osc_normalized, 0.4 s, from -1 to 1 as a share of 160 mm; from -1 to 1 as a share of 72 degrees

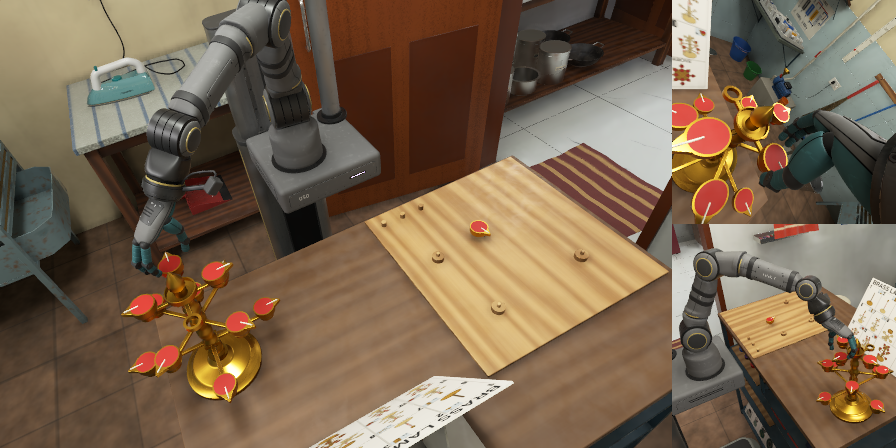R 415 -363 279, -1 0 -100, 40 -91 0, 49, tips 12 8 105, 18 69 105, 4 69 106. Base. Camera 1012 -267 830, -66 24 -71, 44 89 -12

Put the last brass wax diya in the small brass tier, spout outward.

[0.246, 0.414, 0.085, -0.001, -0.001, 0.008, -0.23, 0.000, 0.000, 0.000, 0.000, 0.000, 0.000, 0.000, 0.000, 0.000, 0.000, 0.000, 0.000]
